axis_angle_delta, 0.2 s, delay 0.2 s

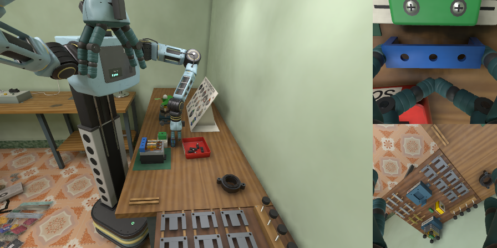R 400 -299 507, 0 0 -100, 18 98 0, 112, tips 19 -66 131, 19 66 131, -19 66 132, -19 -66 131. L 327 137 18, 0 0 -100, -49 87 0, 82, tips 18 48 131, 19 -51 131, -19 -5 123, -19 5 123. Base. Camera 721 -604 582, -36 80 -48, 91 42 3

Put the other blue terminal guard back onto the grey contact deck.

right position: 0.0 0.0 0.0; thumb: 0.0 0.0 0.0; ring: 0.0 0.1 0.0
left position: 0.0 0.0 1.7; gripper: 6.7; thumb: 0.0 -4.6 -1.2; index: 0.0 6.7 -2.6; middle: 0.0 2.6 -1.8; ring: 0.0 -2.6 -1.8
base: 0.0 0.0 0.0
